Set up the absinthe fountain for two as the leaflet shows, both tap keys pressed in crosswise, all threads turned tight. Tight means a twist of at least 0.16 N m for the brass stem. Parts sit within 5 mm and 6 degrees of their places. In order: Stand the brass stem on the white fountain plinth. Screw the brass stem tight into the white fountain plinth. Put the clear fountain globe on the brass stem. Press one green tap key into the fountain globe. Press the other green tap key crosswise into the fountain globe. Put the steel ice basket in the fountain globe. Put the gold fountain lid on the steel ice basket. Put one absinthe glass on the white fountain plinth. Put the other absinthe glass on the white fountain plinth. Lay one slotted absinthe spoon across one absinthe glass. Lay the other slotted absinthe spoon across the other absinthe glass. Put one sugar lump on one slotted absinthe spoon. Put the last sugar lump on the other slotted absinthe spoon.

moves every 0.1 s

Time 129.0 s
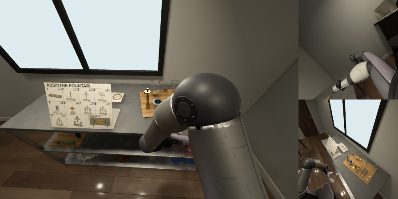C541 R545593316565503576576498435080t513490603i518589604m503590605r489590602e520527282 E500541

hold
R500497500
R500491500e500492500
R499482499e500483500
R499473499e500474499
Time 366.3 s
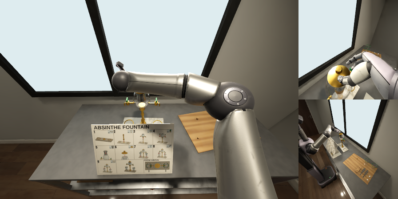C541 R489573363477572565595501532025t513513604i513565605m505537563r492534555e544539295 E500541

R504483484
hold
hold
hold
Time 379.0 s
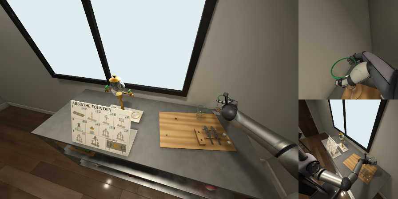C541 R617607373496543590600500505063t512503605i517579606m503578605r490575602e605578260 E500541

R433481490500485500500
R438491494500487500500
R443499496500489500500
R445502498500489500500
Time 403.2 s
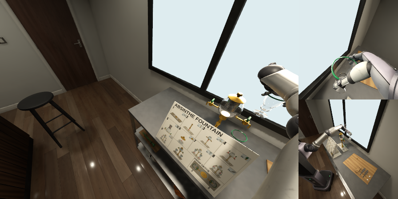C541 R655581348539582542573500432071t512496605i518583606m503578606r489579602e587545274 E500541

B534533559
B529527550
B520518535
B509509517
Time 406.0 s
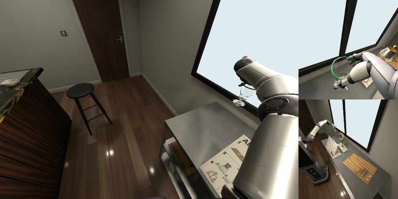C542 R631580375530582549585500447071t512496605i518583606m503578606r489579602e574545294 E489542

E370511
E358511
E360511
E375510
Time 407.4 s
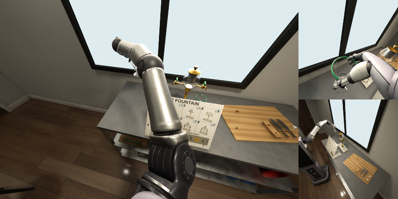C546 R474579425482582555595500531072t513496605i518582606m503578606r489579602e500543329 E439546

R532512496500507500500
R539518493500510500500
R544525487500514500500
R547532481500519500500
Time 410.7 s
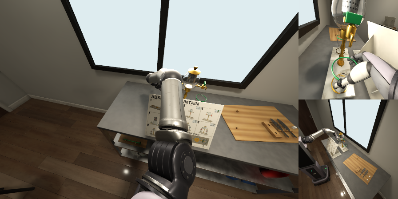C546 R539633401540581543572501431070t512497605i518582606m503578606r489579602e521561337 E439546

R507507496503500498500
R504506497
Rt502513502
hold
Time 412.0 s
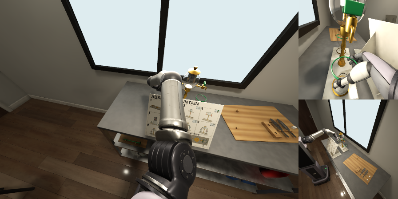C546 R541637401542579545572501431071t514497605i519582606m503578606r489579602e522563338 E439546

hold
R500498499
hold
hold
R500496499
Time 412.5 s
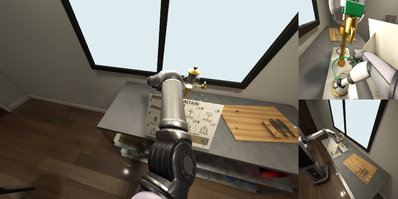C546 R541636401542579545572501431071t513497605i518582606m503578606r489579602e522562337 E439546

R500494500
hold
R499495499
hold
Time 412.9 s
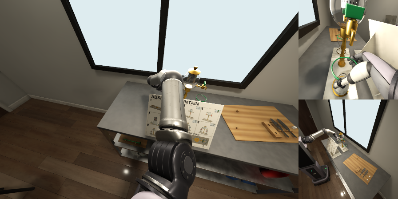C546 R541635401542579545572501431071t513497605i518582606m503578606r489579602e522562337 E439546

hold
hold
R500499498501500500500
R500500498502500500500
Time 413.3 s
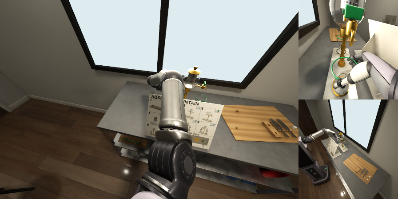C546 R541635401542579545572501431071t513497605i518582606m503578606r489579602e522562337 E439546

R500502497503500499500
R500504497
R500505498t500513502
R500506498501500500500
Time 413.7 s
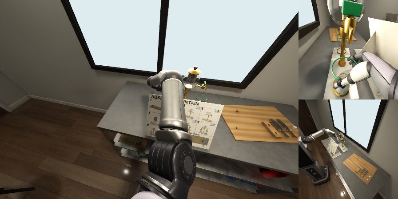C546 R541637401542578547572502431071t513497605i518582606m503578606r489579602e522562337 E439546

hold
R500502498
R500498499
hold
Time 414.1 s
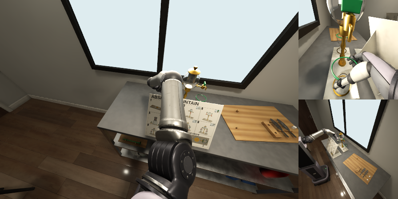C546 R541638401542577547572503431071t513496605i518582606m503578606r489579602e522562338 E439546

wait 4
Rt501506501i500494501m501500500
Rt501500500i500499500m501500500
Rt500499500i500501500m500502500r500502500
Rt500498500i500503500m499503500r500503500
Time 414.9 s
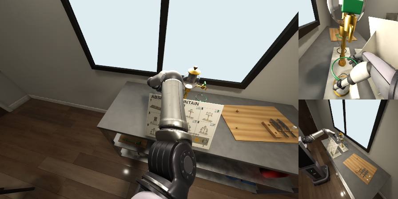C546 R541637401542577547572503431075t512494605i518585605m503579606r489580602e522562337 E439546

Rt500498499i500503499m499505500r500505500
Rr500505500
Rt500499500i500501500m500503500r500503500
Rt500498500m500505500r500505500
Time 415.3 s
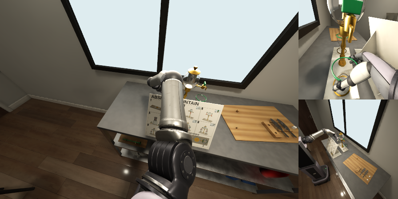C546 R541637401542577547572503431080t512493604i518587605m502584606r489585603e522562337 E439546

Rt500498500i500502500m501505500r500505500
Rt501498500m501504499
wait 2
Rm500501500
hold
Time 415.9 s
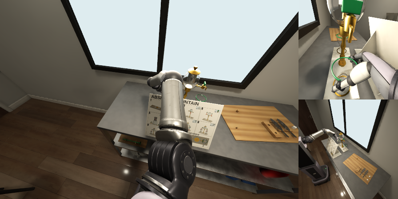C546 R541637401542577547572503431080t513490603i518588605m503589606r489590602e522562337 E439546

R497496496i499501500
R493489492
R489480487
R487473483
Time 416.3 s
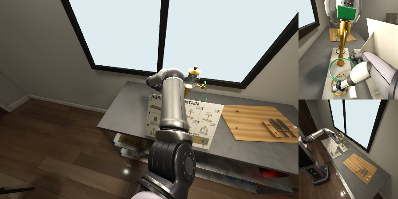C546 R540635399542577547572503431080t513490603i517589604m503589606r489590603e522559336 E439546

R486471482
R486472482t500499500
R489478486
R493486491
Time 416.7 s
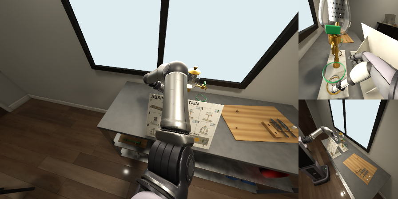C546 R535626394542577548572503431080t513489603i517589604m503589606r489590603e523551334 E439546

hold
hold
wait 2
Rm500499500
Ri499500500m500486499r500494501
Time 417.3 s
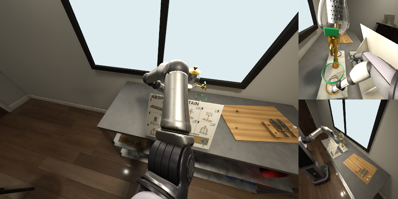C546 R535625393542577547572503431080t513489603i517589604m503589606r489590603e523549333 E439546

Ri497500500m500462488r500470497
Ri496500500m501451467r502447476
Rm502463460r502453459
Ri498500500m502483468r503474457
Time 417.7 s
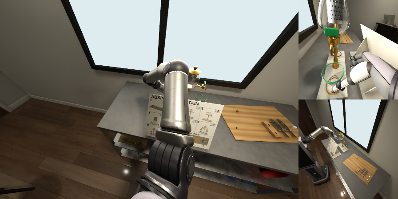C546 R535625393542577547572503431062t513489603i514589604m504540578r490539583e523549333 E439546

hold
hold
Rr500500497
R496494500500499500500t500502501i500498501
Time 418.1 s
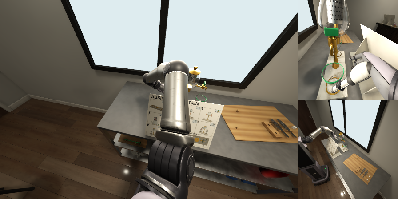C546 R535625393542577547572503431060t513489603i513589604m506536563r492534556e523549333 E439546

R490487502500496499500t500508502i500492502m500500499r500500498
R481474506500493498500t500504501i500496501m499500500r500500499
R471462509500489497500t500503501i500499500
R463451513500486497500t500506501i500497501m500500499
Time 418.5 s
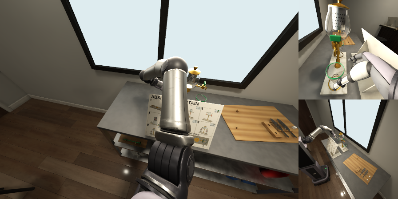C546 R530619395540577550576502435053t513494605i513584605m505536562r492534555e521546332 E439546

R457445515500483497500t499500500i500499500m501500500
R454442518500482497500t500502499i500494497
R453441519500482497500t500501497i500497497m500500501
R453443520500481496500t500503497i500496494
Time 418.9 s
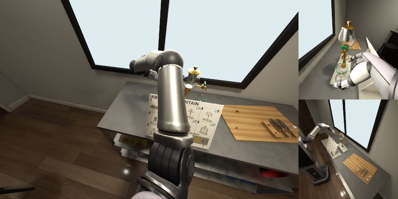C546 R514599402532576557588499453046t513499604i513578603m506536562r492534555e515540329 E439546

R453445520500481496500t500505494i500497494
R452448521499480496500t500504494i500496494
R450449523499479497500t500504494i500496494
R448454525498476497500t500505493i500496494
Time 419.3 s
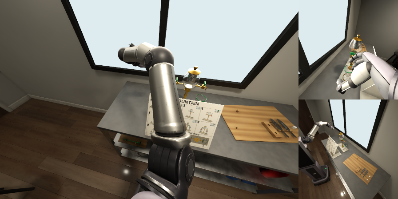C546 R498582409521575562596494474038t513504597i513573596m505536563r492534555e507537327 E439546

R446460525497474497500t500505494i500496495
R451470523496475497500t500505495i500495497
R461480518496479497500t500504497i500496499
R474490512497485498500t500501500i500499500
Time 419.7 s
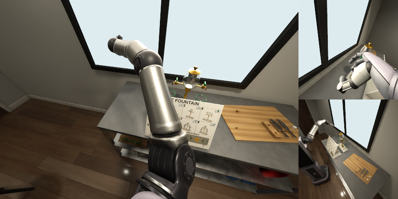C546 R484574416509578562600491497030t513509592i513568592m505536563r492534555e498539326 E439546

R486495506499491499500t500505499i500496499m500500499r500500499
Rt500501500i500499500m500501500r500500501
Rt500503500i501496499m500500499r500501500
Rt500500499i500501500m500500501r500500501
hold
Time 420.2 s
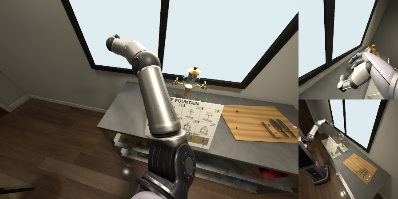C546 R480573418505578562599490505026t513512591i514565591m505536562r492534555e497540326 E439546

Rt500500499
hold
Rm500500499
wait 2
B497499495
B490494482
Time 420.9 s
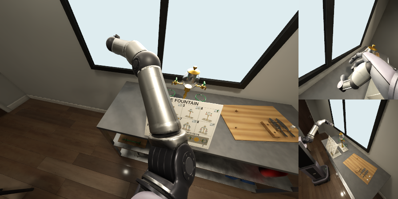C546 R481573418505578562599490505026t513512590i513566591m505536562r492534556e498540326 E439546

B481489464
B472485449
R507499499 B467483441
B467482442
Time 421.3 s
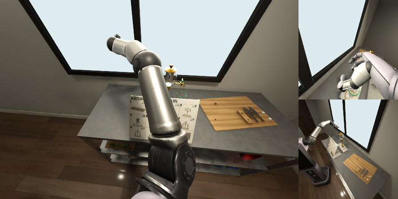C546 R481573418505578562599490505026t513512590i513566591m505536562r492534556e493539325 E439546

B472485449
B480489463
B491495481
B495496488
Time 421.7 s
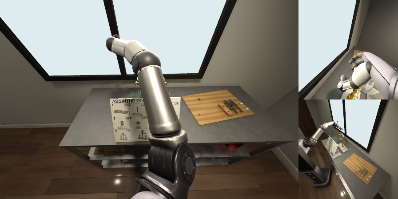C546 R480572417504578562599491505026t513512590i513566591m505536562r492534556e495539326 E439546

B490492477
B481486460
B474481446
B471478439
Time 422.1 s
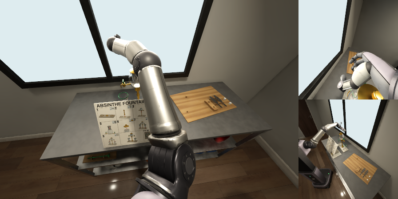C546 R482573418505578562599490505026t513512590i513566591m505536562r492534556e499539326 E439546

B471479441
B476482450
B484488465
B493494483
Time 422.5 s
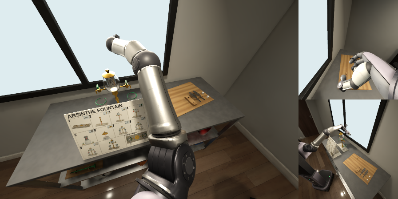C546 R480572417504578562599491505026t513512590i513566591m505536562r492534556e494539326 E439546

B496495487
B493488476
B487479459
B482473446
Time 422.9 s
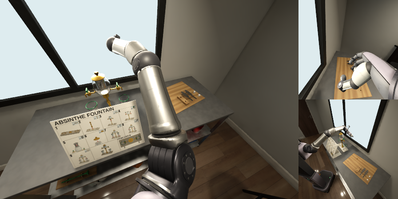C546 R481572418505578562599489505026t513512590i513566591m505536562r492534556e500540327 E439546

B479470439
B480471441
B484475451
B489483466
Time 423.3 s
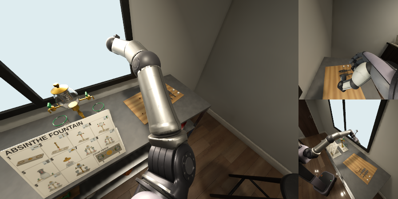C546 R480573417504578562599491505026t513512590i513566591m505536562r492534556e493539325 E439546

B495492483
B499493487
B499485475
B497474458
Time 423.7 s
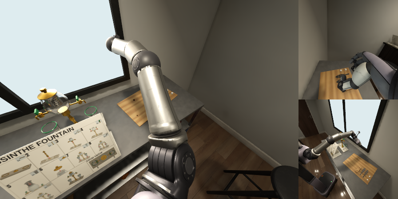C546 R481572418505578563599490505026t513512590i513566591m505536562r492534556e499539328 E439546

B496466445
B495462440
B495463442
B496470452
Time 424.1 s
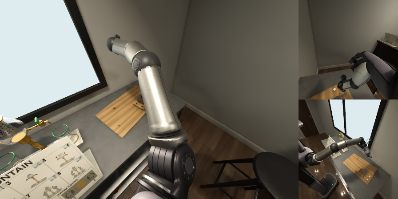C546 R481573418505578562599490505026t513512590i513566591m505536562r492534556e494540323 E439546

B498481468
B499492487
hold
hold
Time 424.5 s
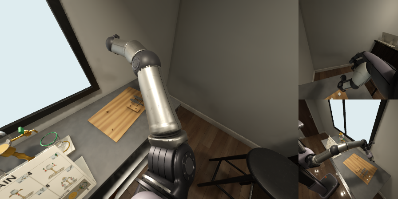C546 R480572417505578562599490505026t513512590i513566591m505536562r492534556e497539326 E439546

hold
hold
hold
hold
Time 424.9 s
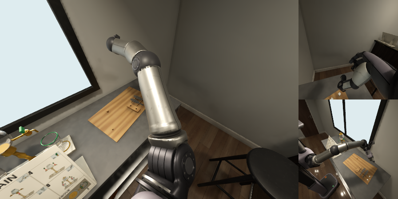C546 R481573418505578562599490505026t513512590i513566591m505536562r492534556e497540326 E439546

hold
R499509497498497500500i500499500
R499522497496493500500t500503500i500496500r500500499
R499540495493488501500t500501500i500499500r499500500
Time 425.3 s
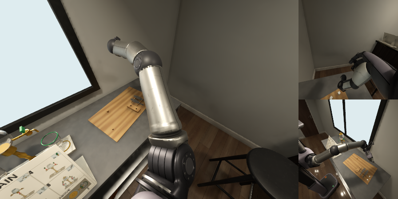C546 R480577417502580560599490509024t513513590i513564591m505536562r492534555e498539327 E439546

R497554492491484501500r499500500
R496563490489481500500t500499500r500500501
R495568488488480499500r501500500
R494570487487479498500
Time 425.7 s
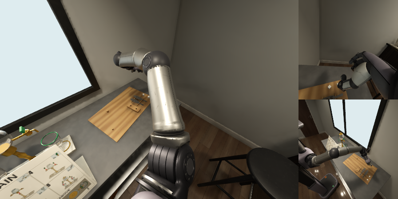C546 R479597415492586550595492530025t513513590i513565591m505536562r492534556e505540329 E439546

R494572487487479497500
R493574486486478496500
R493575486486477495500
R493576485486475494500
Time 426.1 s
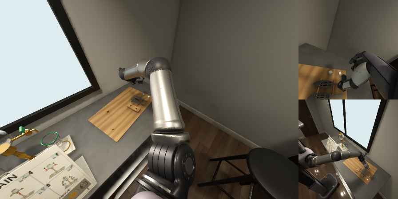C546 R476621410486593534585494553025t513513590i513565591m505536562r492534555e507546332 E439546

R494576485487474494500
R494574486487473494500
R495570487488474494500
R496559490490477495500
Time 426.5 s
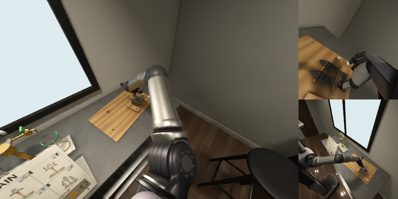C546 R474642406486597518568497573025t513513590i513565591m505536562r492534555e506556336 E439546

R497545492493481496500
R498527495496488498500
hold
R500504498
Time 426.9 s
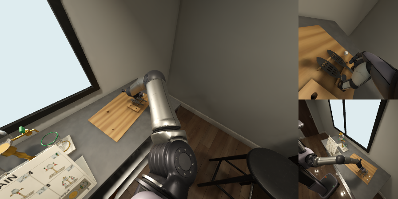C546 R474654404487599509555500584025t513513590i513565591m505536562r492534555e504562337 E439546

hold
hold
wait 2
R495506501500499500500
R491512503
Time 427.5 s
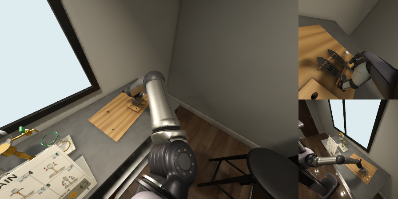C546 R473656404487599509554500584025t513513590i513565591m505536562r492534555e504562337 E439546

R489519504
R489522504500499500500
R492522503
R494521502
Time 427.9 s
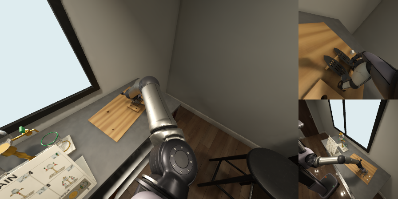C546 R470662406487599509554500584025t513513590i513565591m505536562r492534555e499569337 E439546

R497519501
R498517500
hold
R499505499
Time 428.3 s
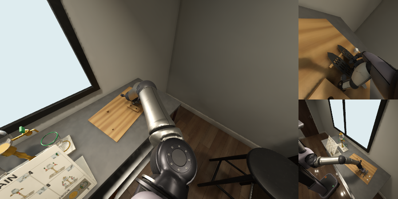C546 R469668406487599509553500585025t513513590i513565591m505536562r492534555e496574337 E439546

R500501499
Rt501503500i501496500
Rt501504500i501495500
hold
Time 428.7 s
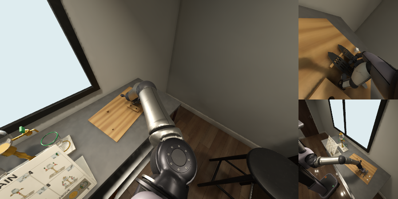C546 R469668406487599509553500585020t514516590i514562591m505536562r492534555e496574337 E439546

Ri500495500
Rt500502500i500495500
hold
Rt499498500i500499500
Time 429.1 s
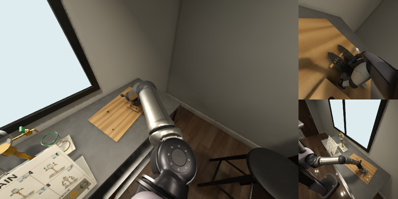C546 R469668406487599509553500585017t514517591i514558591m505536562r492534555e496574337 E439546

Rt500501499i501498499m500500499r500500499
Rt500503499i500497499m500500498r500500498
Rt501505499i501496499m500500497r500500497
hold
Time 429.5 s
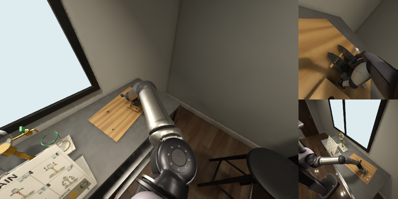C546 R469668406487599509553500585016t514518590i514558591m505537560r492534553e496574337 E439546

Rm500500497r500500498
Rt500503499i500496499r500501498
Rm500500498
hold
R500499499
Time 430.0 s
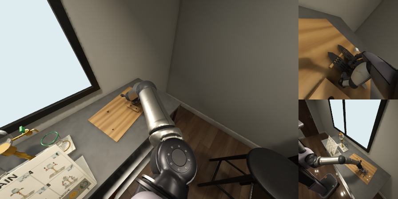C546 R469668407487599509553500585015t514519591i514558591m505537557r492535551e496574337 E439546

R500494499
R500488499
R500477499
R500468499
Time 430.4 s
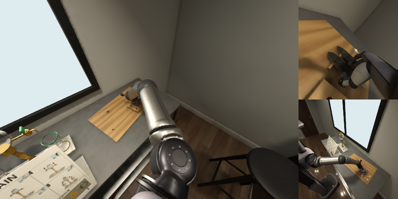C546 R469665406487599509553500585015t514519591i514558592m505537557r492535551e497572337 E439546

R500463498
R501464498
R500474498
R500485499
